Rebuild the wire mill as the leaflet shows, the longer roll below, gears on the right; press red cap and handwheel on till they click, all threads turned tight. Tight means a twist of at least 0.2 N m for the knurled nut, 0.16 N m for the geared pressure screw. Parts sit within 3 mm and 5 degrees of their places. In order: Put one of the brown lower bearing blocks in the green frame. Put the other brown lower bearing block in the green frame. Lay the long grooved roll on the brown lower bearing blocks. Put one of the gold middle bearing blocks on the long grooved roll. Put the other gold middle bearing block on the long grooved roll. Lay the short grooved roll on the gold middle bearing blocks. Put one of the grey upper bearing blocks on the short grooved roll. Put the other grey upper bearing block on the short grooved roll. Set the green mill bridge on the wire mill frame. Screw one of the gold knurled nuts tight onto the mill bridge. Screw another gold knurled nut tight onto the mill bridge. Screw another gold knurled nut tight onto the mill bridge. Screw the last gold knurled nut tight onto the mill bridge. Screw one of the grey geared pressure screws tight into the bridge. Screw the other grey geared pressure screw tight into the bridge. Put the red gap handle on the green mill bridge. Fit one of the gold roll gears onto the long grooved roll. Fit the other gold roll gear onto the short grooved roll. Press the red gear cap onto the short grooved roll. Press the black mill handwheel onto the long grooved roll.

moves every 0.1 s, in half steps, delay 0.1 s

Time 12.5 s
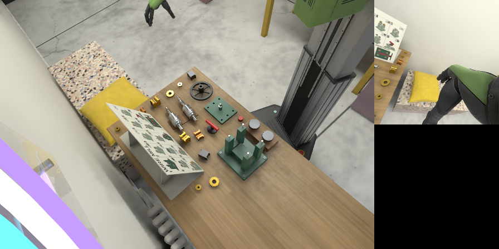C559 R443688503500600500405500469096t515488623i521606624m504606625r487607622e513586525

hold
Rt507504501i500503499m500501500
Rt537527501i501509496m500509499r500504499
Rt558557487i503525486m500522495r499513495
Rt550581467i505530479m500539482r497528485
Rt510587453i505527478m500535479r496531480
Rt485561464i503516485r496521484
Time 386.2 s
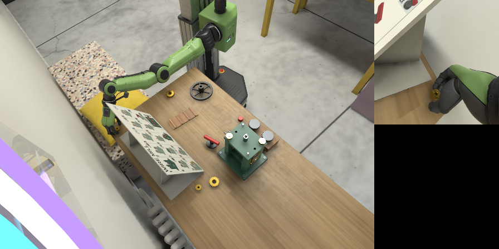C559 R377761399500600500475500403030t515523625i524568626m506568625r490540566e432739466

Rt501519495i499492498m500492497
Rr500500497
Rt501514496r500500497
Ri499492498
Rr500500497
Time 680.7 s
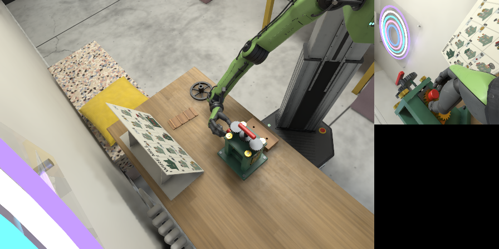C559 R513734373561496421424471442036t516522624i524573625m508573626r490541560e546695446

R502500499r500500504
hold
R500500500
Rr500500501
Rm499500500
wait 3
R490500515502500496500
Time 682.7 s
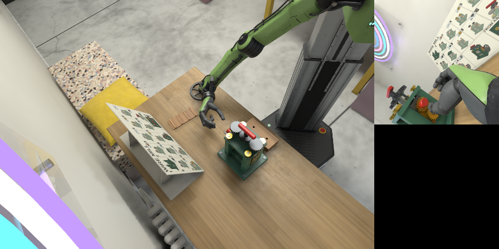C559 R502735386561496421421495439038t515520624i524573625m506573626r490540566e541690452

Rt500487502i500516502m500510501r500498513
Rt500476501i498524501m499522501r499508537
Rt500473498i497523498m498526500r497544553
Rt500481497i498517497m498522499r498561541
Rt500490497m499513498r499551516
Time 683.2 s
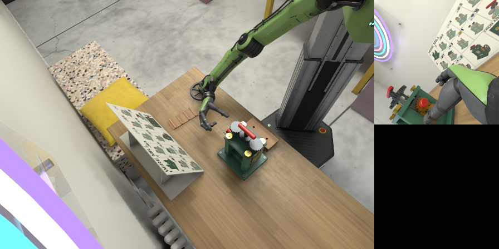C559 R502735386561496421421495439090t515494625i521599626m505598627r488563617e541690452

Rt500496499r500526500
Rr500513498
hold
R500498500501500502500t500504501i500493501m500495500r500497499
R497492502502498511500t500512501i500484501m500488500r500489499
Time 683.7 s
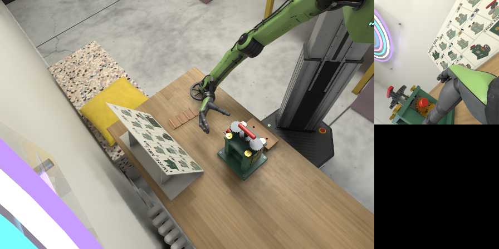C559 R502735386561496421421495439096t515488623i521605624m504607625r488606622e541690452

R491486505503496521500t500516501m500487500r500489500
R488480507504494535500t500513500i500488500m500488500r500488500
R488476507506490545500t500512500i500488500m500488500r500488500
R490482510506490550500t500513500i500488500m500488500r500488500
R494490517504490551500t500506500i500495500m500488500r500489500
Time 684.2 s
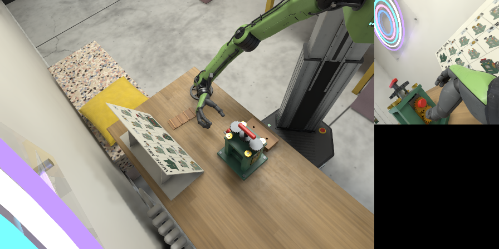C559 R500731387563518425429475434062t515508624i521582625m504587625r488586622e537685456

R498502529500492551500t500504500i500497500m500495500r500495500
R500512539497494550500t500503500m500496500r500496500
R500522548496496549500t500504500i500497500m500499500
R502524552495498551500t501515498i500490499m500496499
R505520548495496551500t500503500i500498500m500499500
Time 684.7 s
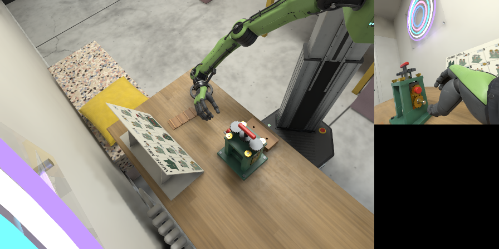C559 R499735397552545427451446432046t515516624i521576625m504578625r488578622e535681460

R503516542495494551500t500497500i500503500
R501512538497492550500t499493501
R499510538497492550500
R500512539497494550500
R501516541496494549500
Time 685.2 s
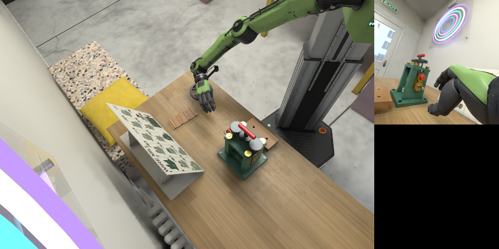C559 R498740408530562428486428432046t515516624i521577625m504577625r488578622e536681463

R503514533496496537500
R502510524498498524500
R503504512498498513500
hold
R500500500500500500500
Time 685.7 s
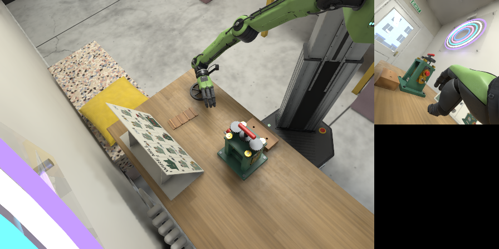C559 R498742415515566427506425434046t515516625i521577625m504577625r488578622e537681465

hold
hold
hold
R501500497
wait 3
B500500496
B500500483
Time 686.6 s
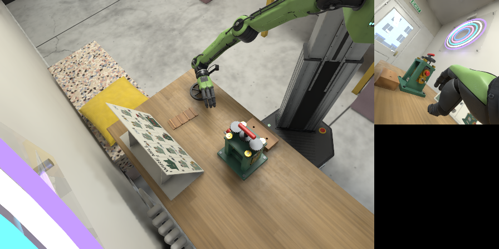C559 R498743415515566427506425434046t515516625i521577625m504577625r488578622e537681465

B500500469
B500500464
B500500474
hold
hold
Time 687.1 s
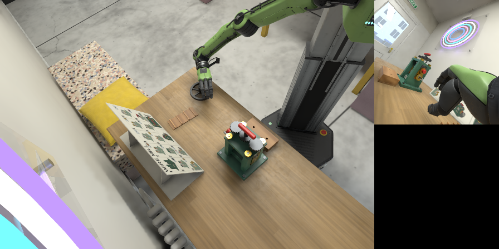C559 R495743428509566426500425434046t515516625i521577625m504577625r488578622e538681474

hold
hold
hold
hold
R508504509499498510500
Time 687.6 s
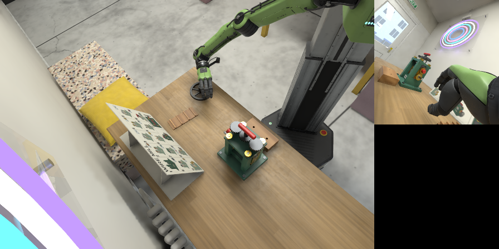C559 R495743428509566426500425434046t515516625i521577625m504577625r488578622e538681474

R516508519499494522500
R523512531497490532500
R528512540498488540500
R526510545496488544500
R523504544495488547500
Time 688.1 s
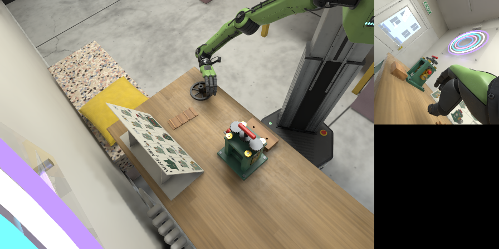C559 R499745434499566425521427435046t515516625i521577625m504577625r488578622e540681478

R516502544495488547500
R510498545496488549500
R504496546498490548500
R498496545500490548500
R492498542501492550500
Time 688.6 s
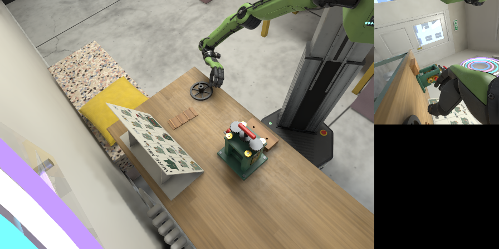C559 R502745446478558421557442442046t515516625i521577625m504577625r488578622e542679483

R485500539503494549500
R481504534505498548500
R478510529506500550500
R477520525508502549500
R476524519509504548500
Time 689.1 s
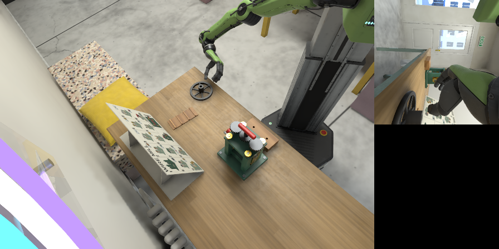C559 R496746457455544422579480443046t515516625i521577625m504577625r488578622e543677486

R480520514508504537500
R486514508505502525500
R493508504504502511500
hold
R500500500
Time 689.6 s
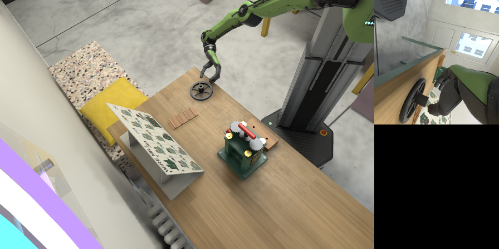C559 R492749460444536426580503440046t515516625i521577625m504577625r488578622e544679486

hold
hold
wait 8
R492510491501504502500t500504500i500499500m500499500r500497500
R484520477502510503500t501513498i500494499m500497499
R476528467503514505500t500505499i500498500m500499500
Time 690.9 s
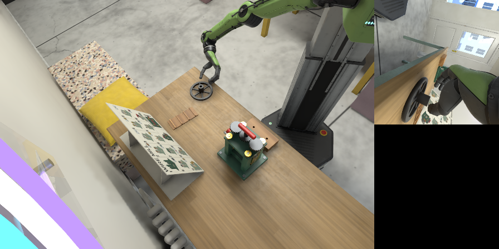C559 R490751457441536428578504438040t515521624i521576625m504576625r488575622e544680484

R475532466503516505500t501512497i500493499m500496499
R479528473503514505500t500494501i500501501m500499501
R487518482502510503500
R493508492
hold
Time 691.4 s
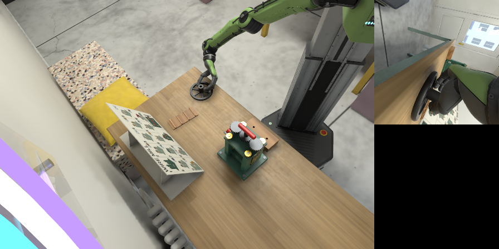C559 R486757452433535435571508430038t515521624i521574626m504574625r488575622e545683480

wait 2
Rt500505500i500494500m500494500r500495500
hold
Rt500505500i500493500m500494500r500495500
Rt500504500i500495500m500495500r500495500
Rt499504500r500496500
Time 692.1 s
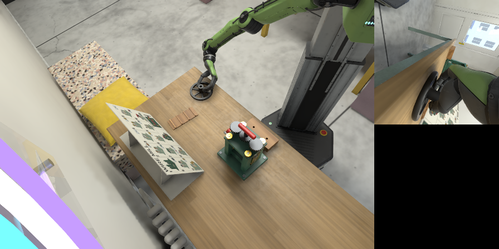C559 R486757452433535435571508430030t516524624i521568626m504568626r488570622e545683480

Rt499501500m500499500
Rt500507498i500494498m500498499r500493500
Rt501515496i499490497m500495498
Rt502517495i499489497
Ri499489497m500494498r500498500
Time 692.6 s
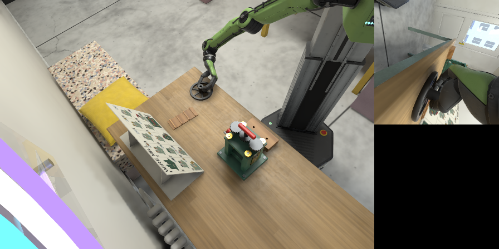C559 R486757452433535435571508430023t515527624i521565625m504565625r488561622e545683480

Rr500498500
Rt501515496
Rt501513496i500490497
Rt501512497m500495498
Rt500511498i500492498
Rt501517496i499489497m500494498
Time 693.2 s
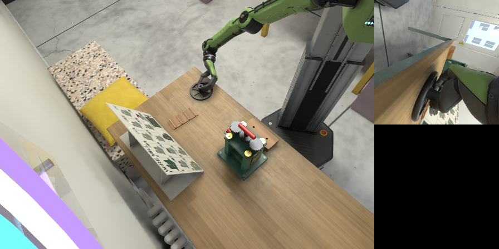C559 R486757452433535435571508430023t516527624i521565625m504565625r488558622e545683480

Rt501521494i499487496m500493498
Rt502523493i499485496m501492498
Rm501491497r500499500
Ri500484495
hold
Rt501521493i500486495m500492497
Rt501520494i499487496
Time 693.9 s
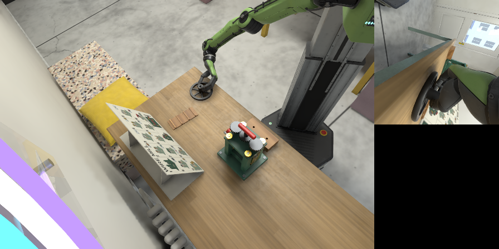C559 R486757452433535435571508430022t516528624i521564626m504565626r488557622e545683480

Rt501519494m500493497
hold
R500496500500498500500t501518494i499488496
R498476501498492497500
R497452502497484495500
R499446503496480493500t501521494i500487496
R501452502495482496500t501522493i500486495m500492497
R500470500496490498500t501523493
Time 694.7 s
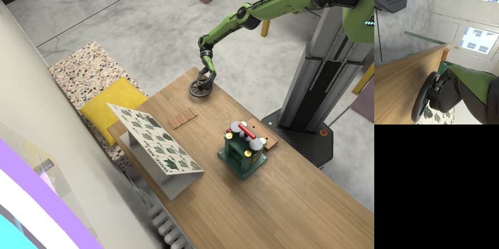C559 R485748452442536427579503439022t516527624i521564626m504564626r488557622e541677483

R502488499499496498500
R502498499
hold
B500500501
Rt502522493 B500500510
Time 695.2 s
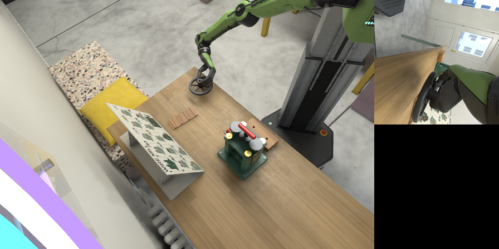C559 R486746452444536425581502441022t515527624i522563625m504564626r488557622e540676483

B500500526
R500500496 B500500544
B500500557
B500500562
R502498499 B500500560
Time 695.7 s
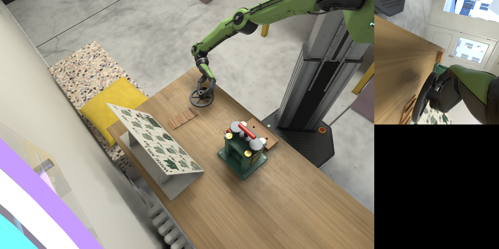C559 R487746430455536418588502453022t515527624i522563625m504564626r488557622e537676471

B500500550
B500500534
B500500515
R499500505
hold
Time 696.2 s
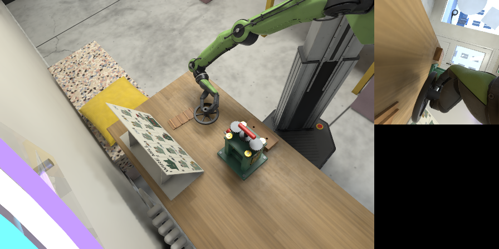C559 R491746409467536413594502465022t515527624i522563625m504564626r488557622e535676454

hold
hold
hold
R497498495502496508500
R494496490503492517500
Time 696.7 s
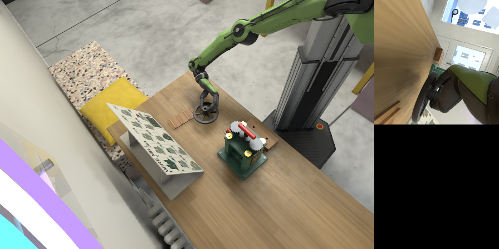C559 R490746410466536413594503465022t515527624i522563625m504564626r488557622e535676455

R490494483506486527500
R491496477507482533500
R493494472508480537500
R495494468508478537500
R500494463507478535500
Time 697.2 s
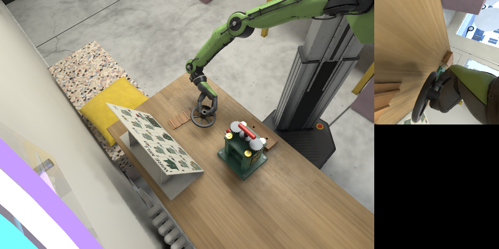C559 R488745404470532410593531480022t515527624i522563625m504564626r488557622e530669457

R502494460504478535500
R503492454505476536500
R503492450505476536500t503522493i498487496m501492497
R503492445502478536500
R501490442502480536500
